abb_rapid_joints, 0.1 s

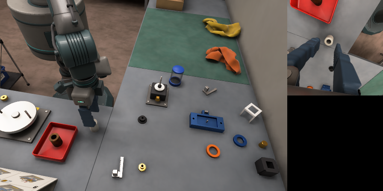R joints 2 53 85 0 42 -59, 659 -22 885, 0 0 -100, -84 55 0, 44. Torso joints 248. Camera 1029 -79 1390, -53 36 -77, 50 86 6
MoveAbsJ [2.1,52.8,85.4,0.3,41.8,-59.0], vmax, fine, tool0;
g_MoveTo 43.7;
Set_torso [248.4];

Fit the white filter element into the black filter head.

MoveAbsJ [2.5,55.4,84.4,0.3,40.3,-59.4], vmax, fine, tool0;
